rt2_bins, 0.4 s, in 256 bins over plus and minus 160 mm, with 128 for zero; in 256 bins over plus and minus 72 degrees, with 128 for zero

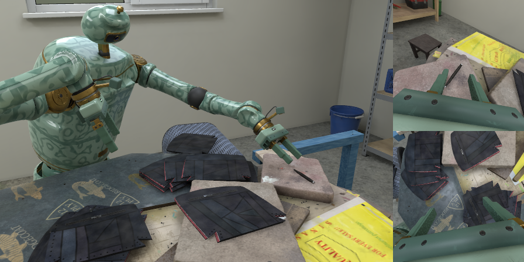R 460 -299 215, 34 21 -92, 54 -84 1, 110. L 897 34 83, 79 -35 -51, -39 -92 4, 47. Camera 985 -975 547, -36 86 -36, 92 38 -2

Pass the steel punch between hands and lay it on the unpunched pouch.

0 128 128 128 128 128 128 0 132 131 127 130 125 128 146
